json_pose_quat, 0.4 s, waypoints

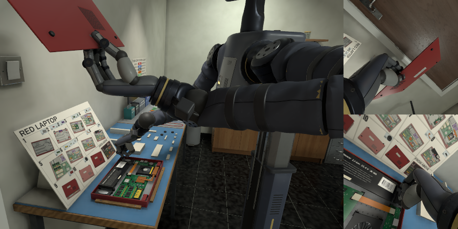R 499 -167 31, 0 0 -100, 96 -30 0, 0, tips 21 44 81, 18 46 124, 6 44 74, -10 40 67, -22 39 60. L 482 321 533, 49 -14 86, -86 3 50, 0, tips 15 -41 124, 21 -53 125, 4 -51 125, -12 -48 119, -28 -53 108. Base. Camera 384 724 522, -11 -95 -29, -99 10 4
{"right": {"position": [0.499, -0.167, 0.031], "rotation": [0.002, -0.805, -0.593, 0.000], "gripper": 0.000, "thumb": [0.021, 0.044, 0.081], "index": [0.018, 0.046, 0.124], "middle": [0.006, 0.044, 0.074], "ring": [-0.010, 0.040, 0.067], "little": [-0.022, 0.039, 0.060]}, "left": {"position": [0.482, 0.321, 0.533], "rotation": [0.703, 0.227, 0.139, 0.659], "gripper": 0.000, "thumb": [0.015, -0.041, 0.124], "index": [0.021, -0.053, 0.125], "middle": [0.004, -0.051, 0.125], "ring": [-0.012, -0.048, 0.119], "little": [-0.028, -0.053, 0.108]}, "base": [0.000, 0.000, 0.000]}

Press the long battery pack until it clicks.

{"right": {"position": [0.498, -0.168, 0.039], "index": [0.016, 0.050, 0.125], "middle": [0.006, 0.043, 0.075], "ring": [-0.010, 0.040, 0.066], "little": [-0.022, 0.039, 0.059]}, "left": {"position": [0.482, 0.321, 0.534], "rotation": [0.703, 0.226, 0.138, 0.660], "thumb": [0.018, -0.080, 0.100], "index": [0.019, -0.030, 0.113], "middle": [0.005, -0.038, 0.117], "ring": [-0.011, -0.044, 0.117]}}
